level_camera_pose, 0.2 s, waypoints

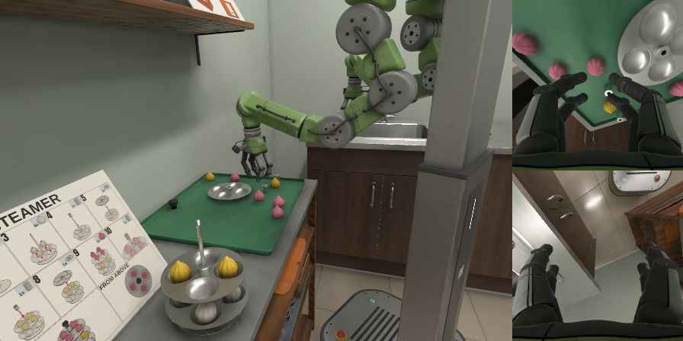R 438 278 1452, 0 100 0, -73 0 -69, 126, tips 18 -74 147, 18 74 147, -18 74 147, -18 -74 147. L -14 390 1047, 6 100 5, -65 1 76, 31, tips 18 23 146, 18 -23 146, -18 -23 146, -18 24 146. Base. Camera 490, -2 33 94, 100 5 0
R609569613500600500427500431126t500500500i500500500m500500500r500500500 L496597512506600505435501576031t500500500i500500500m500500500r500500500 B500500500

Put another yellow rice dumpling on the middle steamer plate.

L504600525503600504431500572031
